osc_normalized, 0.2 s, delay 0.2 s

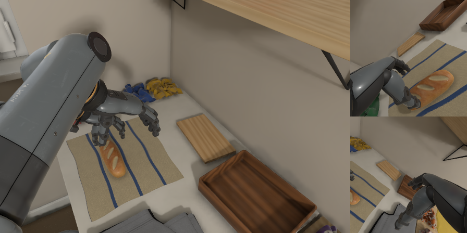R 464 -131 358, 0 0 -100, 99 15 0, 96, tips 17 -10 123, 29 104 124, 6 105 125, -18 104 121. L 437 137 99, 4 0 -100, -100 -9 -4, 81, tips 17 2 124, 28 -95 125, 6 -95 125, -17 -95 121. Camera 405 -538 740, 31 70 -64, 92 -38 3

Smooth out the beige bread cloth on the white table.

[-0.082, 0.137, -0.122, -0.002, 0.001, 0.121, -0.81, 0.000, 0.020, 0.002, 0.001, 0.008, -0.004, 0.000, -0.010, 0.000, 0.001, -0.008, 0.000, 0.048, 0.088, 0.005, 0.007, 0.002, -0.047, -0.68, 0.000, 0.000, 0.000, 0.000, 0.000, 0.000, 0.000, 0.000, 0.000, 0.000, 0.000, 0.000]
